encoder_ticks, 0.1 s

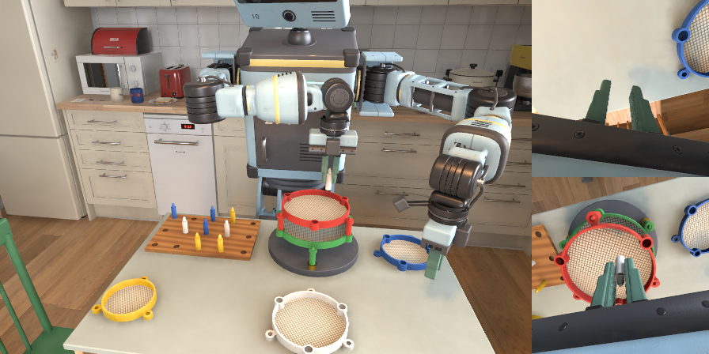R joints 105 -4 -86 93 -89 95 -84, 350 105 301, 0 -1 -100, -1 100 -1, 12. L joints 103 45 -100 79 91 -79 95, 549 321 201, 0 0 -100, -87 50 0, 26. Torso joints 489. Base. Camera 1178 65 673, -90 -13 -41, -14 99 0
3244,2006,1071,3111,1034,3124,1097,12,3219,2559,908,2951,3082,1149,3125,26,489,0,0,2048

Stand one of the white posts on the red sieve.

3240,1941,1064,3043,1023,3113,1094,0,3219,2558,908,2951,3082,1149,3126,26,489,0,0,2048
